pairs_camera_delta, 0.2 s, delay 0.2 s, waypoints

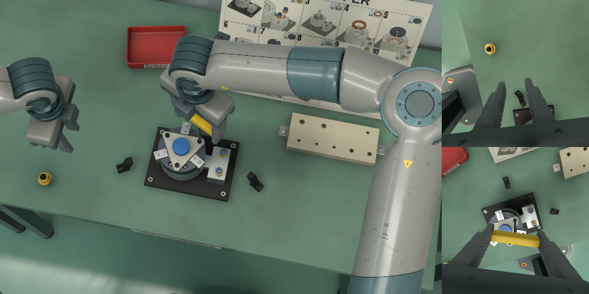R -42 -46 1189, -1 32 95, 79 58 -19, 79. L -305 -20 1237, -1 32 95, 20 -93 31, 36. Base. Camera 1328, 1 -32 -95

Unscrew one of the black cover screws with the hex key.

R: position x=+0 y=+2 z=+7 rotation rx=-0.5 ry=+13.2 rz=+38.8 grip=-10 | L: position x=+0 y=+0 z=+0 rotation rx=+0.1 ry=-0.2 rz=+0.4 | base forward=+0 left=+0 turn_left=+0.0
